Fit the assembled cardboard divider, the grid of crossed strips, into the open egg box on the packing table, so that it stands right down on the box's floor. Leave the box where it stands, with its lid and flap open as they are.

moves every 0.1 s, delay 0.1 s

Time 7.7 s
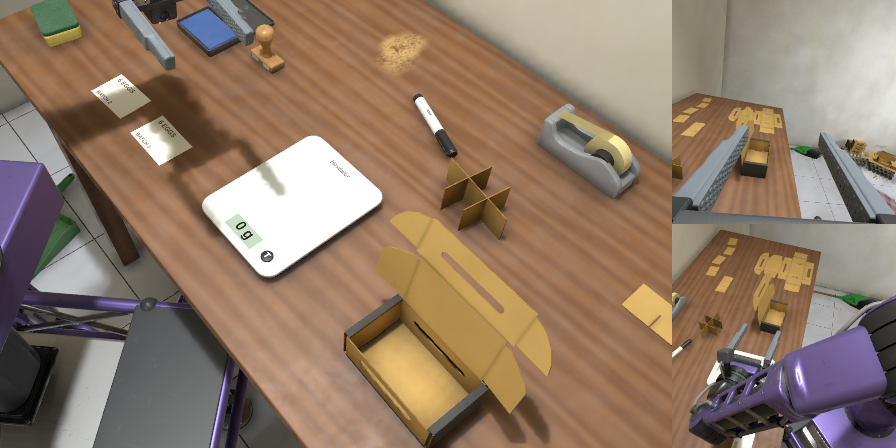C555 R467611380557508418419488443080e396538388

hold
R506503500500498501500
R514508500501496502500
R524514501502493503500
R532519502502489504497
R535521502502485506500
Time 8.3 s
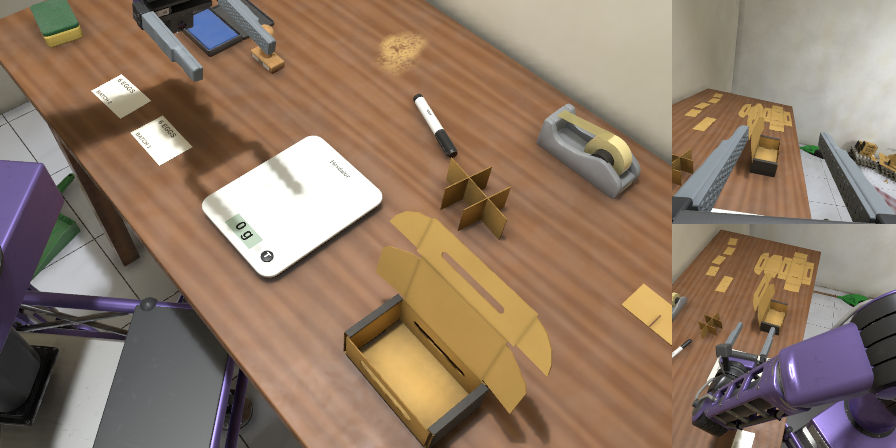C555 R475615380563511423424486436080e398538389

R535521502503484507500
R533520502503483507500
R532519503503483506497
R530517503504483506500
R528517504503483507500
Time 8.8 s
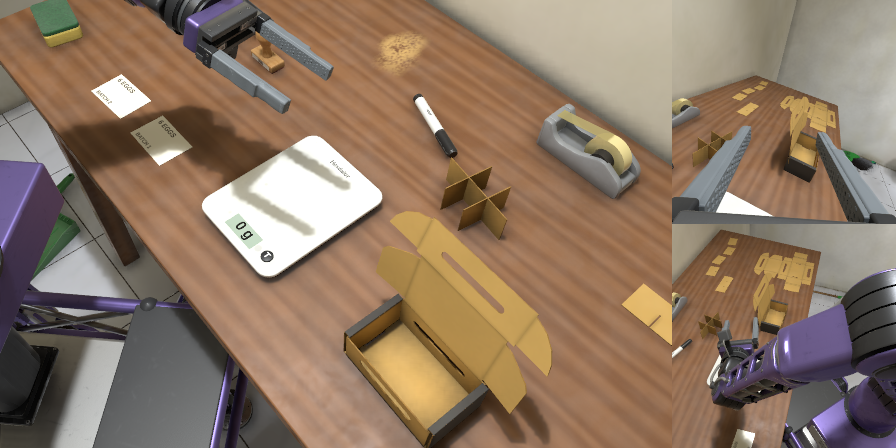C555 R494626381581523445448482416074e403538387

R527517503503483507500
R526517504503483507497e509498493
R525517504503483507500e510498494
R525517504503484507500
R525517503504484507500
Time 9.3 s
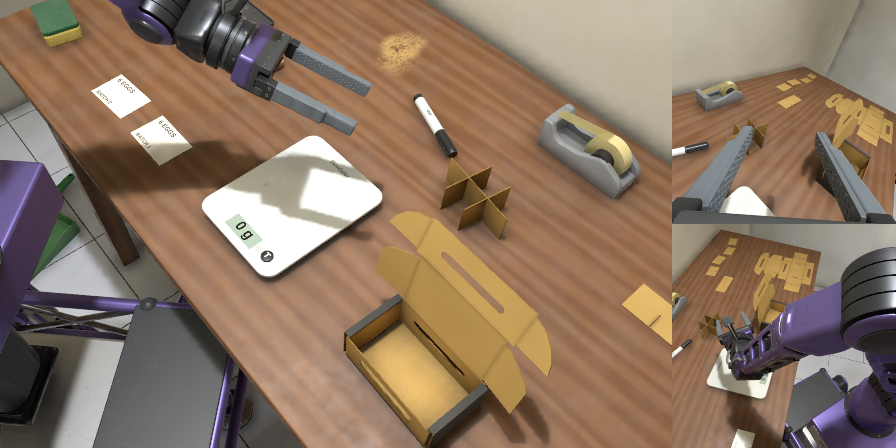C555 R509636383590536474479482404071e409537384

R524517504504483507497
R524517504503483506500
R524517504503484506500
R520515504503486506500
R514510502502490504500
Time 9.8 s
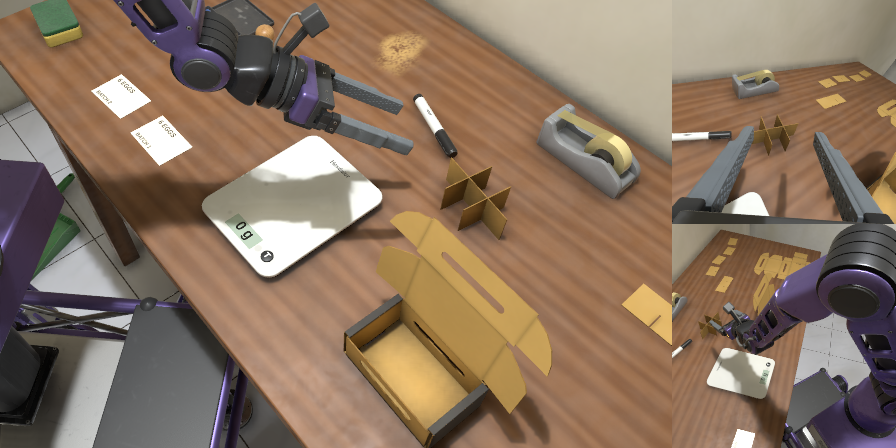C555 R522646385588548503510488401068e422538378

R510507502501493502500
R508506502501494502500
R508509501501494503500e520501476
R509508501501495502497e528499458
R510507501501495502500e531501450
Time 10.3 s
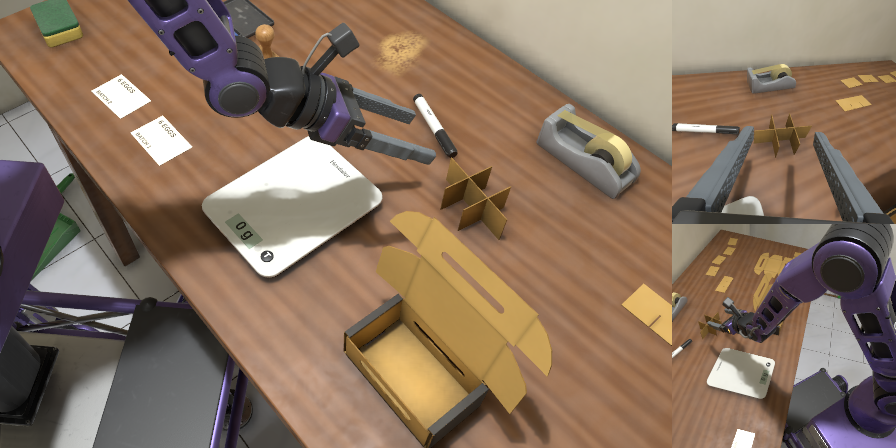C555 R527651386584553515523491403068e432539369

R510506502501494502500e530504447
R510508502501494502500e529510447
R510507501501494502500e526514447
R510507501501494502500e523516450
R511509501502493502500e522520452
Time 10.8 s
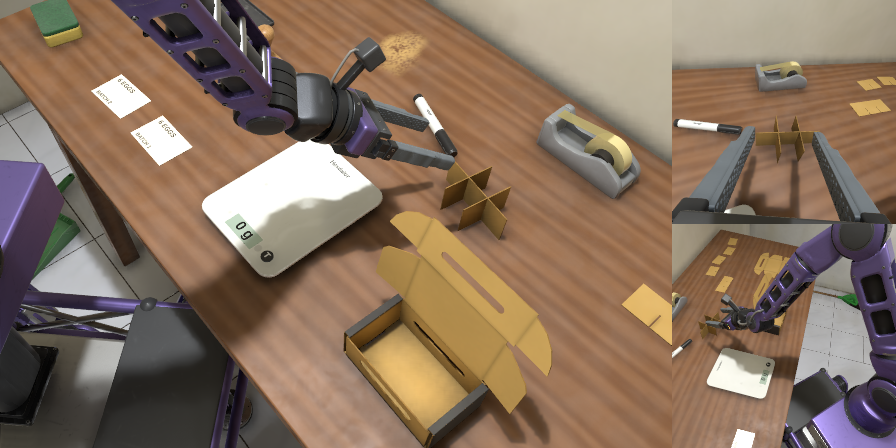C555 R533655387580556524533493406065e448543342

R516516503502491503500e527534444
R521522504502489504497e529546440
R519521503502491504500e522543454
R513516503502494502500e515533473
R506510503501496501500e508518487
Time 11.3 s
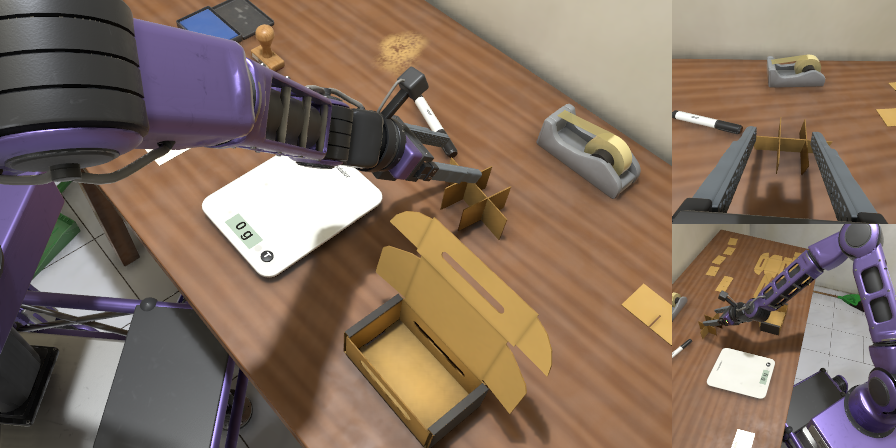C555 R542663389571559538548499412062e461561315

hold
R499501501
hold
hold
R500500500
R501503498
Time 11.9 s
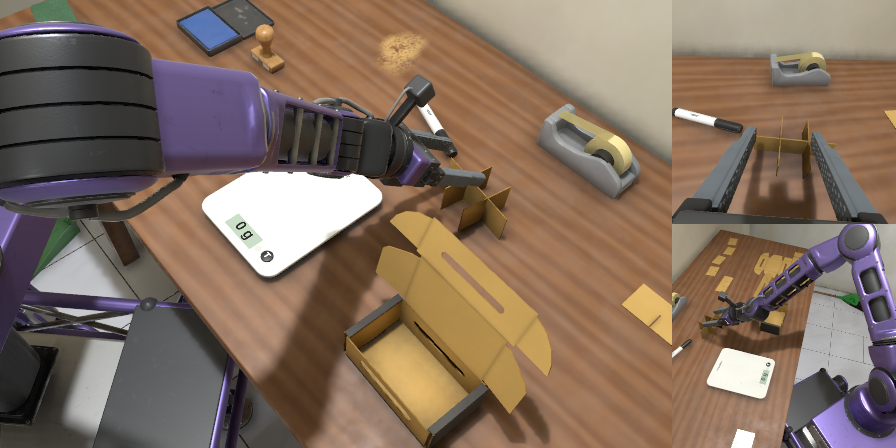C555 R543665390570559540550500413062e463566311

R502509495
R503515493500501500500
R505521493
R507522495
R508520498
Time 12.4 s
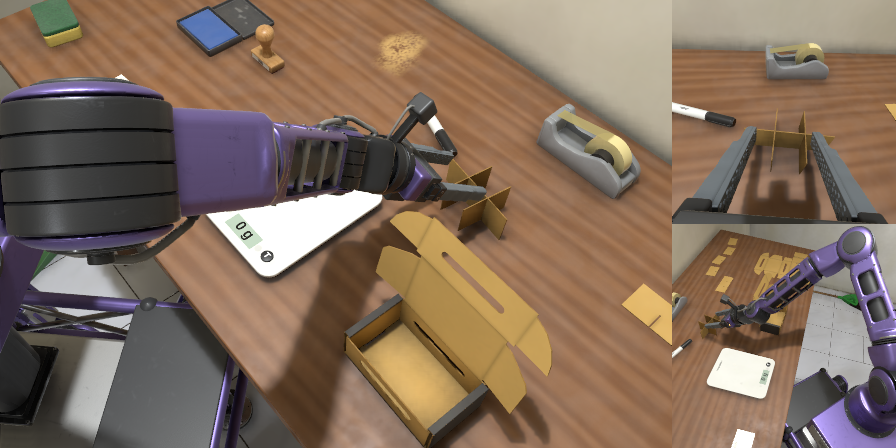C555 R544671387570559539549500413062e466573307

R506515501
R505510501
R503506501
hold
hold
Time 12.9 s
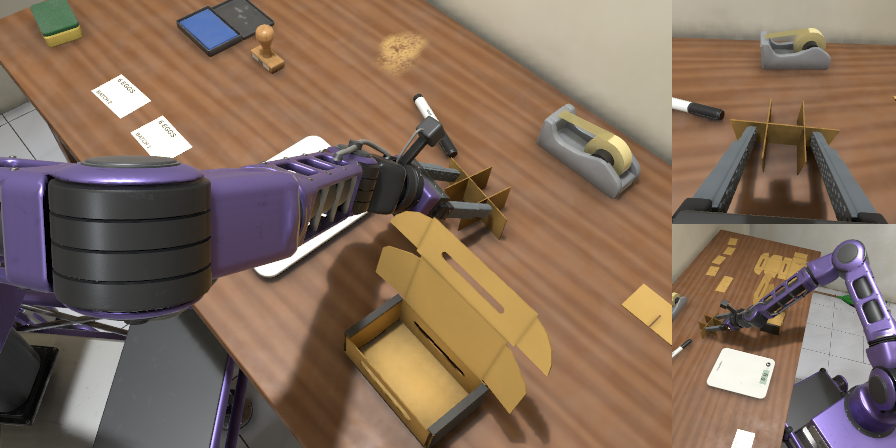C555 R547679387570559539549500413062e469583304

R500499500500500500497
hold
R500500500500500500497
hold
R500500500500500500497
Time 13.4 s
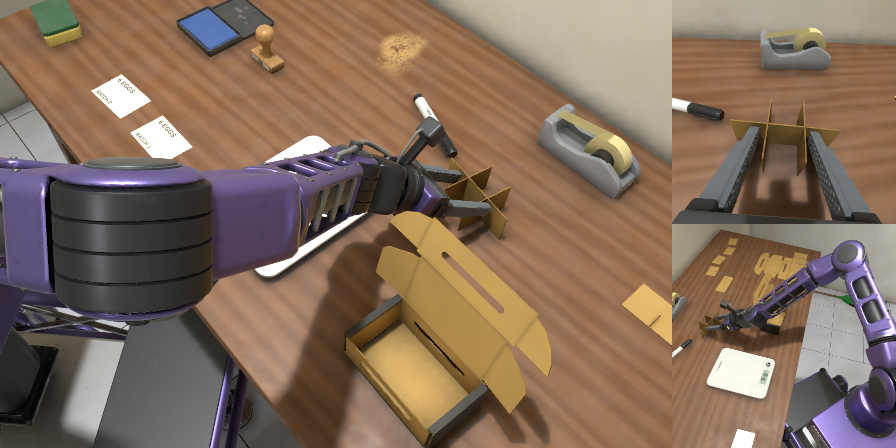C555 R547679387570559539549500413056e469584304

hold
R500500500500500500497
hold
R500500500500500500497
hold
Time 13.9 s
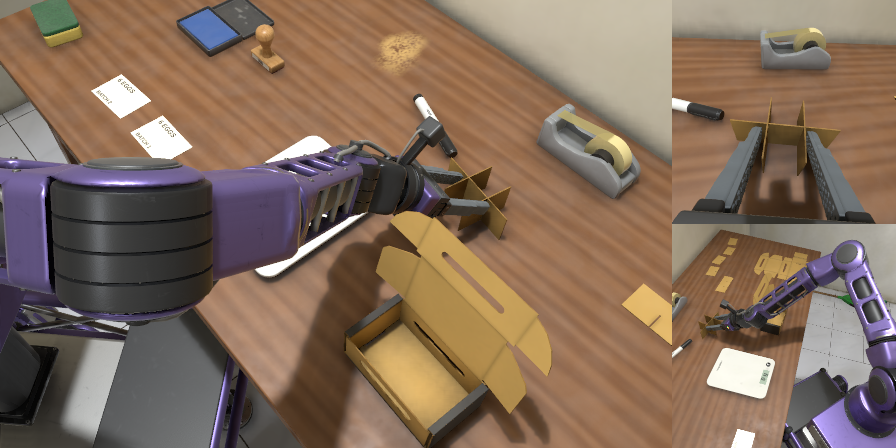C555 R547679387570559539549500413050e469584304

R500500500500500500497
hold
R500500500500500500497
hold
R500499500500500500497
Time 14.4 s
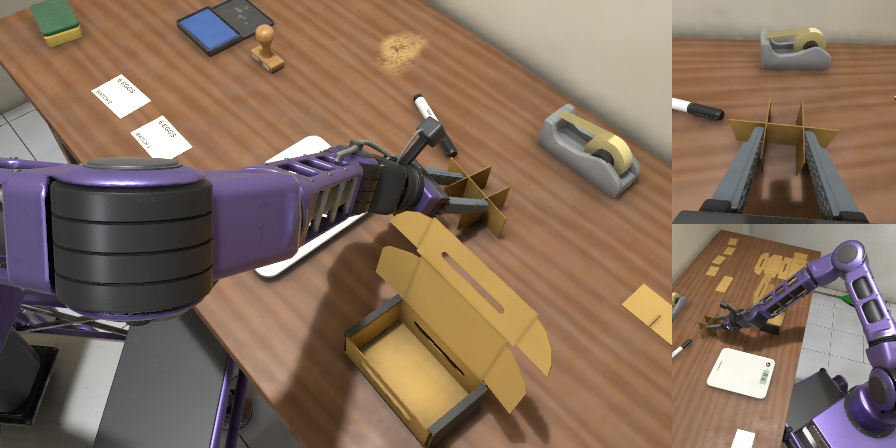C555 R547679387570559539549500413044e469584304

R500495500500500500497e498498497
R500489500500500500497e497495497
R500481500e494491494
R500474500500500500497e492489492
R500473500e491484495
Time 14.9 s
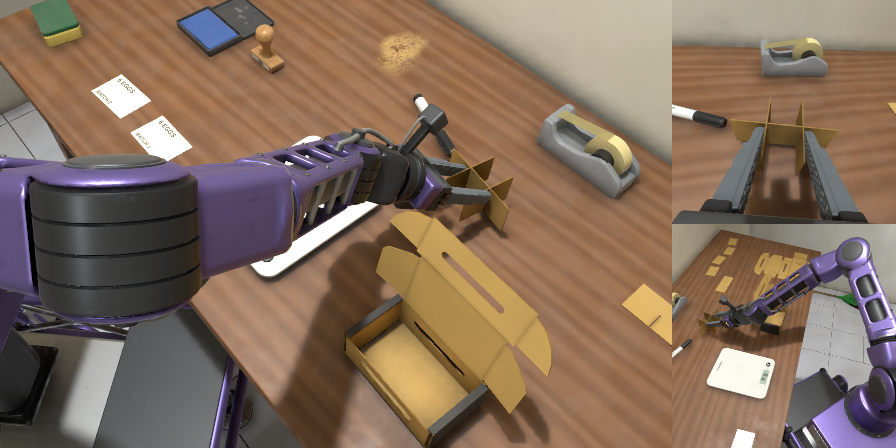C555 R547673387570559539549500413043e467581302

R499476501e492480501
R500485500e495487502
hold
hold
hold
R499490498
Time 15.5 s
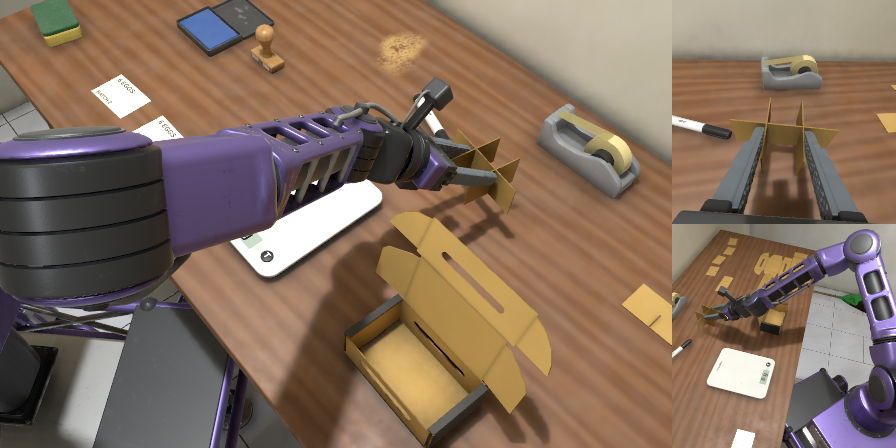C555 R547664387570559539549500413043e464574301

R498478495
R495468490499499501500
R492463484498499503500
R488458478498499503500
R485458474498498504500
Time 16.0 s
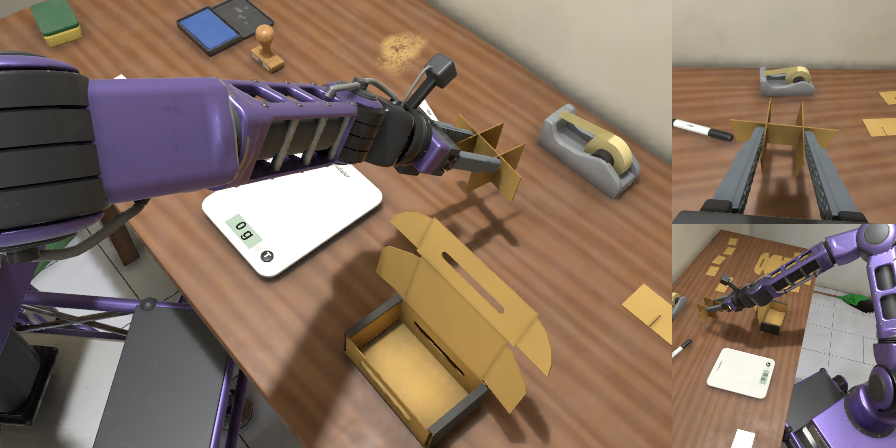C555 R545651383569561539550500413043e455560303

R482461470497498505500
R479464467497498505500
R477468463497498504500
R475474460497498503500
R474480458498498503500
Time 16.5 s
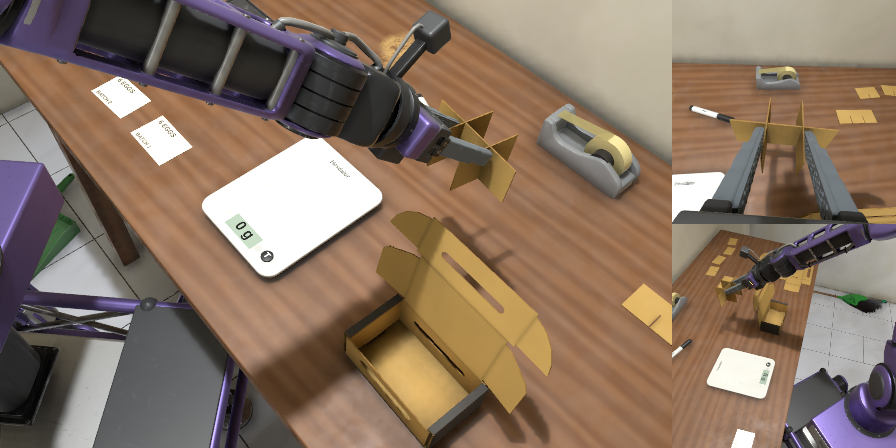C555 R535630366563567539553499415043e430534312

R473486456499497502500
R473494455500497500500
R474502454500497499500
R477513456501497498500
R480524459502497497500e487518450
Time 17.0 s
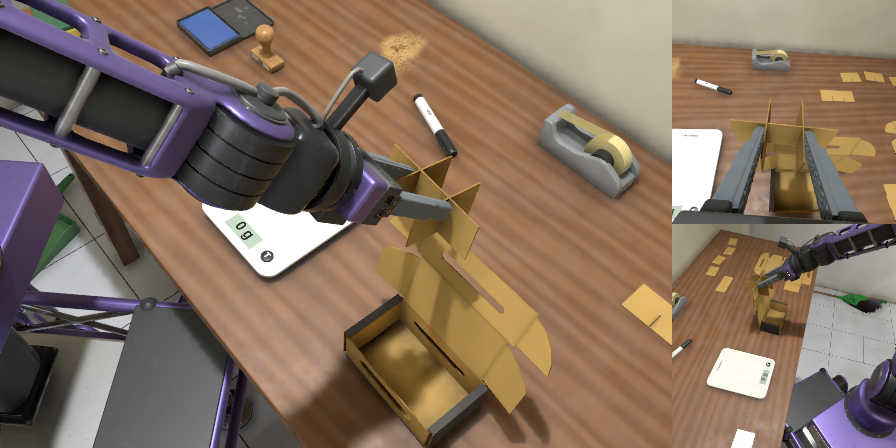C555 R521623341561568540557498418043e410528309

R485533463503498496500e492530435
R489539468503498496500e495541432
R492545474503498496500e497550434
R495546477503498496500e499554443
R498543483e501550456
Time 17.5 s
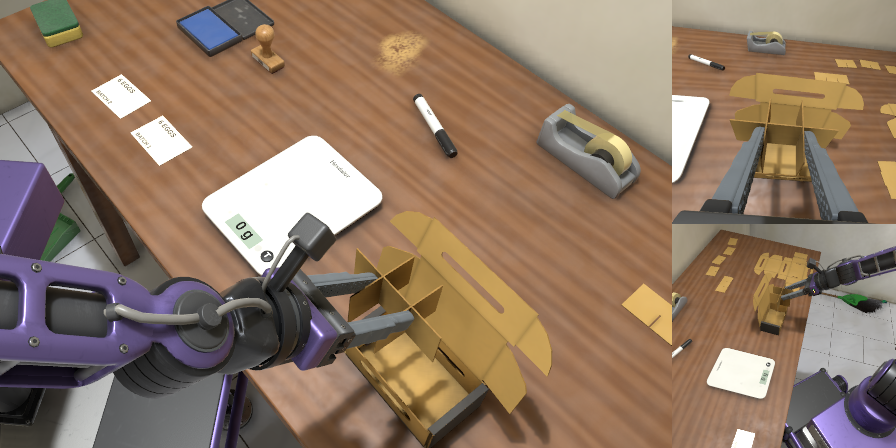C555 R513642322564561547560498420043e406547276

R500539488500499499500e503543468
R502529493500499499500e505531480
R502520497e505521489
R501510499e503510495
Re501502499
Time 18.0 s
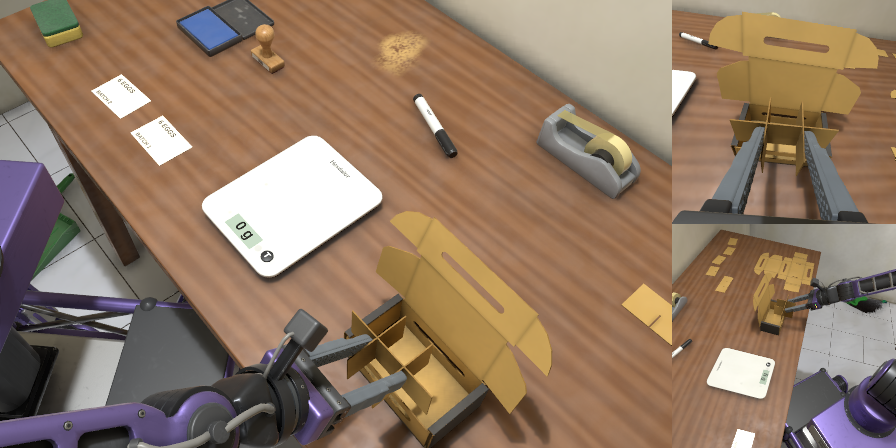C555 R513660316564559549562498422043e408568259

hold
hold
R505500504
R511501507501500500500
R514501508
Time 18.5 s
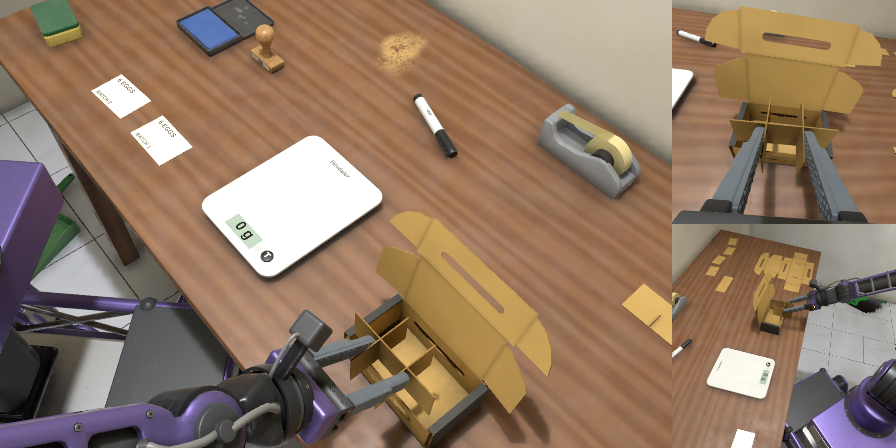C555 R515661317564559549562498421043e409569259

R513501508501501500500
R512502508
R509503506501501501500
R506503504
R504503502
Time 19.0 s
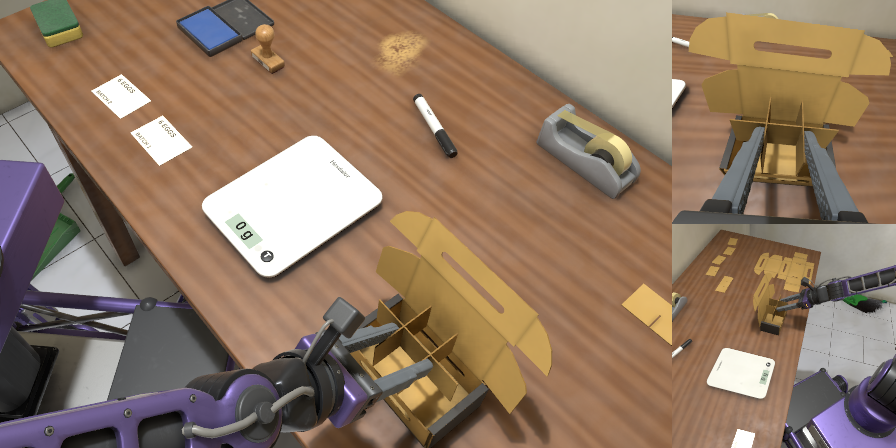C555 R521662321564558549561500421043e415572259

R502504501
R500505500
R500506500
R500507500
R500509500
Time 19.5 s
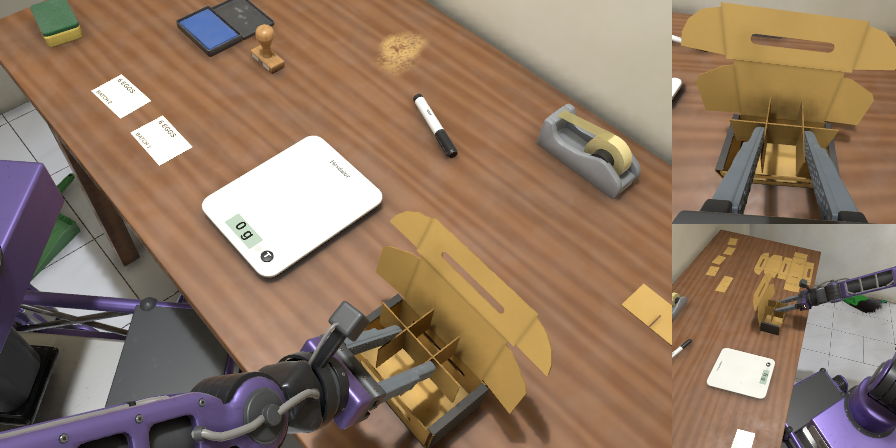C555 R521665322564558549561500421043e417575258

R500512500
R500515501
R500517500
R500516500
R499515500
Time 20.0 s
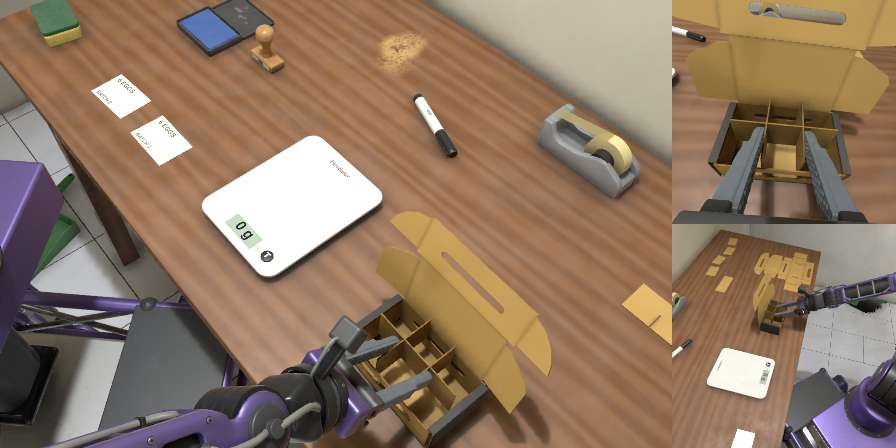C555 R521673322564558549561500421043e418583255

R499512500
R500508500
R500504500
R500503500
hold
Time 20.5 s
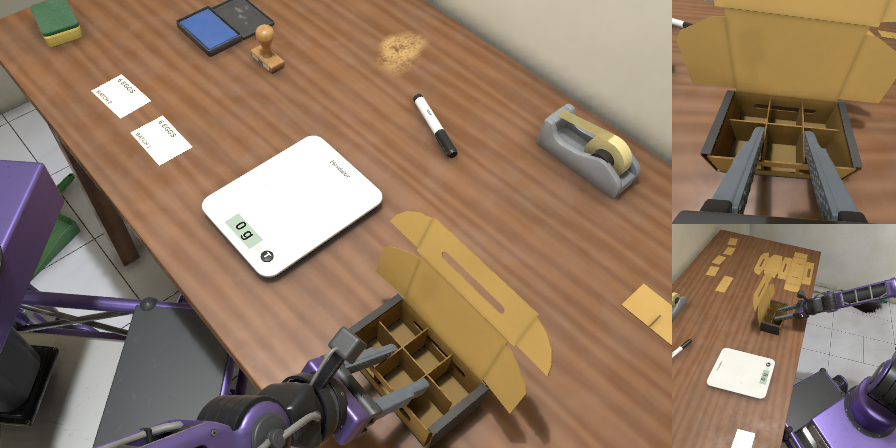C555 R521678322564558549561500421043e418589253

hold
R500500500500500500517
hold
hold
hold
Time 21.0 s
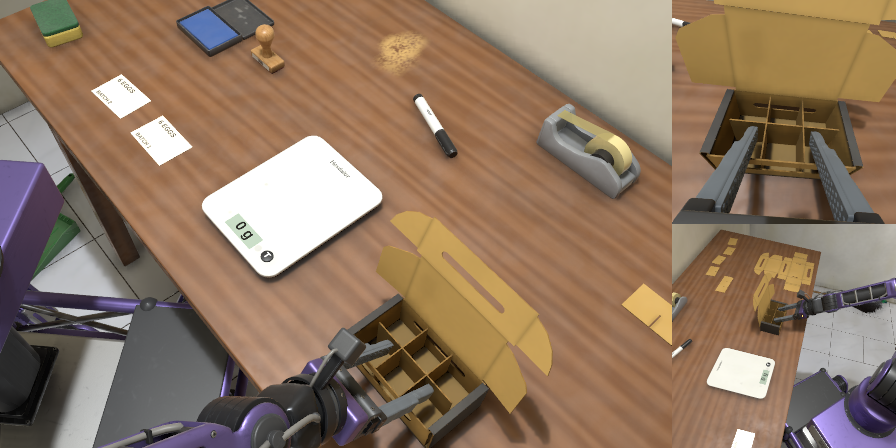C555 R521678322564558549561500421060e418590253

R500499500
R498495499
R495489497500500500505
R491481494
R487475490500500500505
R482470487
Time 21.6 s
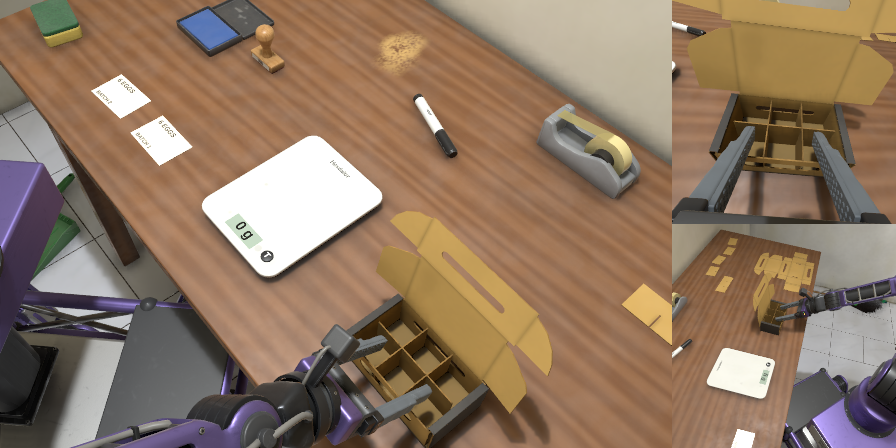C555 R519673320564558549561500421065e415584254

R479467485500500500505
R478467484500499500500
R479470485500499500505
R483475487
R487482491
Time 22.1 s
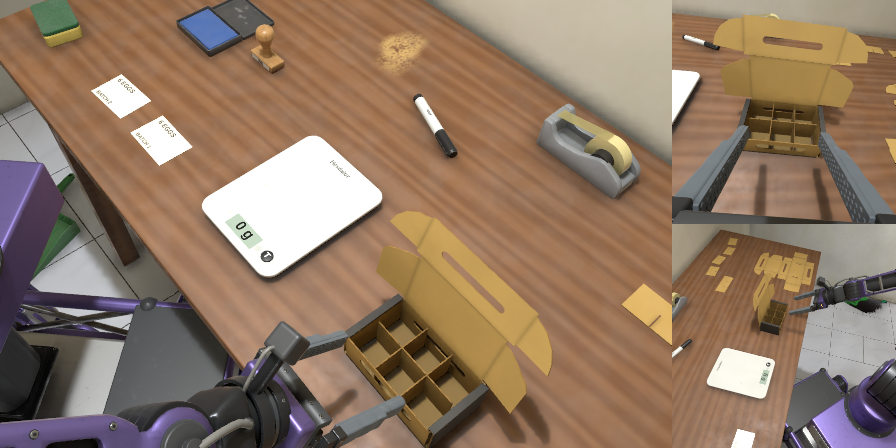C555 R508655312565558549561499421080e402561262

R493491495
R498497498
hold
hold
hold
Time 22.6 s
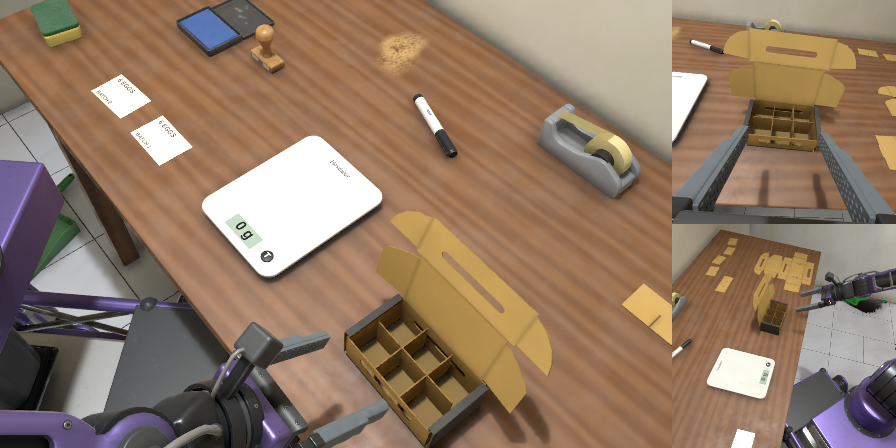C555 R505650309565558550561499421080e398555266

hold
hold
hold
hold
hold
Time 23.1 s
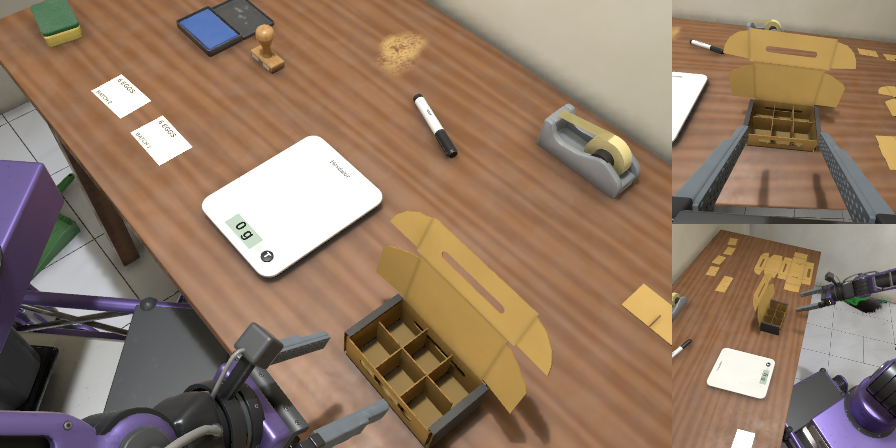C555 R505650309565558550561499421080e398555266

hold
hold
hold
hold
hold
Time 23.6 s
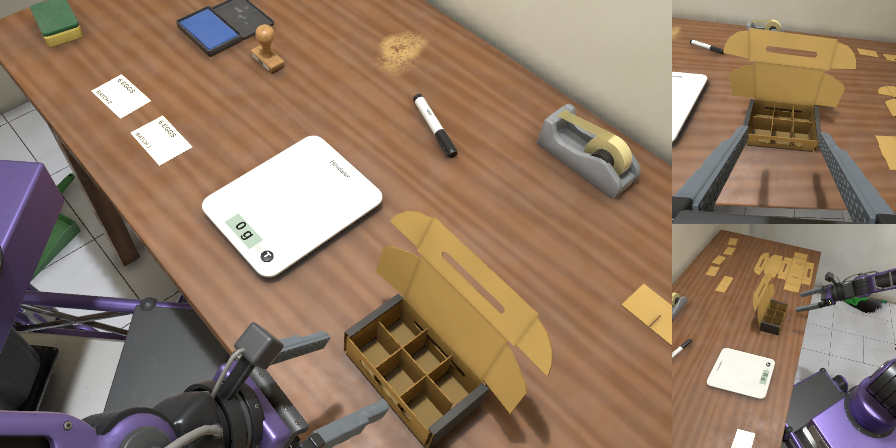C555 R505650309565558550561499421080e398555266

done
